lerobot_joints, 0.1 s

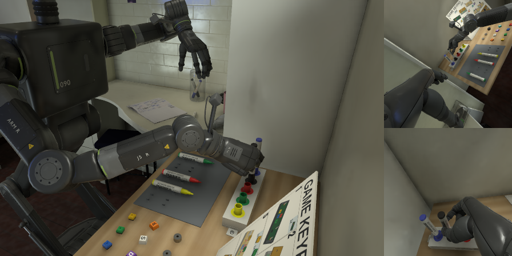R joints 52 7 -44 73 35 -48 68, 637 77 110, 10 77 -63, 99 -15 -3, 5, tips 13 33 125, 16 60 126, 6 45 63, -10 43 56, -22 42 51. L joints 110 86 -81 136 93 -74 28, 337 274 266, 0 -1 -100, -91 42 -1, 96, tips 15 12 123, 21 -106 124, 4 -106 125, -13 -107 122, -28 -104 102. Torso joints 294. Base. Camera 778 -550 513, -42 79 -45, 88 47 1
{"right_j1.pos": 52.3, "right_j2.pos": 7.2, "right_j3.pos": -43.8, "right_j4.pos": 73.3, "right_j5.pos": 35.3, "right_j6.pos": -48.4, "right_j7.pos": 68.5, "right_grip.pos": 5, "right_thumb_x.pos": 13.2, "right_thumb_y.pos": 32.7, "right_thumb_z.pos": 124.7, "right_index_x.pos": 16.4, "right_index_y.pos": 59.8, "right_index_z.pos": 125.6, "right_middle_x.pos": 6.5, "right_middle_y.pos": 44.9, "right_middle_z.pos": 63.4, "right_ring_x.pos": -10.1, "right_ring_y.pos": 42.8, "right_ring_z.pos": 56.0, "right_little_x.pos": -21.9, "right_little_y.pos": 41.8, "right_little_z.pos": 51.0, "left_j1.pos": 110.0, "left_j2.pos": 86.3, "left_j3.pos": -81.3, "left_j4.pos": 136.2, "left_j5.pos": 93.3, "left_j6.pos": -73.9, "left_j7.pos": 28.1, "left_grip.pos": 100, "left_thumb_x.pos": 15.1, "left_thumb_y.pos": 12.0, "left_thumb_z.pos": 123.1, "left_index_x.pos": 21.1, "left_index_y.pos": -105.7, "left_index_z.pos": 124.2, "left_middle_x.pos": 4.0, "left_middle_y.pos": -106.2, "left_middle_z.pos": 125.3, "left_ring_x.pos": -12.5, "left_ring_y.pos": -106.9, "left_ring_z.pos": 121.5, "left_little_x.pos": -28.1, "left_little_y.pos": -104.4, "left_little_z.pos": 102.2, "t1.pos": 293.8, "forward.pos": 0.0, "left.pos": 0.0, "turn_left.pos": 0.0}

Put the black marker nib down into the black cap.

{"right_j1.pos": 52.7, "right_j2.pos": 6.9, "right_j3.pos": -44.2, "right_j4.pos": 72.9, "right_j5.pos": 34.8, "right_j6.pos": -49.1, "right_j7.pos": 68.6, "right_grip.pos": 0, "right_thumb_x.pos": 14.6, "right_thumb_y.pos": 39.5, "right_thumb_z.pos": 123.1, "right_index_x.pos": 16.9, "right_index_y.pos": 53.5, "right_index_z.pos": 123.8, "right_middle_x.pos": 6.4, "right_middle_y.pos": 44.9, "right_middle_z.pos": 63.5, "right_ring_x.pos": -10.6, "right_ring_y.pos": 42.3, "right_ring_z.pos": 56.4, "right_little_x.pos": -21.5, "right_little_y.pos": 41.8, "right_little_z.pos": 51.0, "left_j1.pos": 110.0, "left_j2.pos": 86.4, "left_j3.pos": -81.3, "left_j4.pos": 136.2, "left_j5.pos": 93.3, "left_j6.pos": -73.9, "left_j7.pos": 28.1, "left_grip.pos": 100, "left_thumb_x.pos": 15.1, "left_thumb_y.pos": 12.0, "left_thumb_z.pos": 123.1, "left_index_x.pos": 21.1, "left_index_y.pos": -105.6, "left_index_z.pos": 124.2, "left_middle_x.pos": 4.0, "left_middle_y.pos": -106.2, "left_middle_z.pos": 125.3, "left_ring_x.pos": -12.5, "left_ring_y.pos": -106.9, "left_ring_z.pos": 121.5, "left_little_x.pos": -28.1, "left_little_y.pos": -104.4, "left_little_z.pos": 102.2, "t1.pos": 293.8, "forward.pos": 0.0, "left.pos": 0.0, "turn_left.pos": 0.0}
